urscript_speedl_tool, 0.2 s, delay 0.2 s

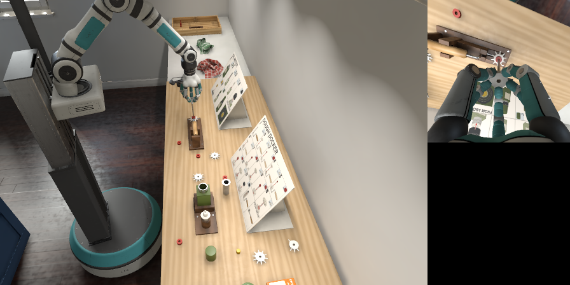R -133 881 1337, 0 100 0, 51 0 86, 29, tips 0 -22 147, 21 -7 147, 13 19 146, -13 18 147, -22 -7 147. Base. Camera 1059, -1 67 74, 100 2 0

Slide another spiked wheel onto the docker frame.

speedl(in_tool([-0.002, -0.003, 0.021, 0.00, 0.00, 0.00]), a=5)
rq_move(233)
set_thumb([0.000, 0.000, 0.000])
set_index([0.000, 0.000, 0.000])
set_middle([0.000, 0.000, 0.000])
set_ring([0.000, 0.000, 0.000])
set_little([0.000, 0.000, 0.000])
set_base([0.000, 0.000, 0.00])
